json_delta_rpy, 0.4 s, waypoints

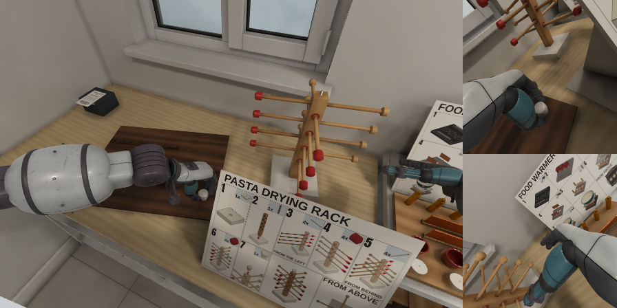R 655 -281 236, 45 81 -38, 67 -59 -45, 119, tips 22 -13 152, 30 130 154, 6 130 155. L 552 233 41, 0 0 -100, -85 52 0, 25, tips 22 -36 153, 34 -83 154, 9 -81 154. Base. Head 17 48. Camera 190 23 685, 64 19 -74, 29 -96 0

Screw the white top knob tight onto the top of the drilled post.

{"right": {"thumb": {"thumb_x": 0.3, "thumb_y": 0.0, "thumb_z": 0.1}, "index": {"index_x": -0.1, "index_y": 0.1, "index_z": 0.3}, "middle": {"middle_x": 0.1, "middle_y": -0.5, "middle_z": -0.2}}, "left": {"position": {"x": 20.2, "y": -36.1, "z": 127.8}, "rotation": {"roll": 0.3, "pitch": 0.0, "yaw": 11.6}, "grip": 0.09, "thumb": {"thumb_x": 0.8, "thumb_y": -9.0, "thumb_z": -2.1}, "index": {"index_x": -1.0, "index_y": 5.0, "index_z": -1.0}, "middle": {"middle_x": -0.1, "middle_y": 3.6, "middle_z": -1.5}}, "base": {"forward": 0.0, "left": -0.1, "turn_left": 0.0}}
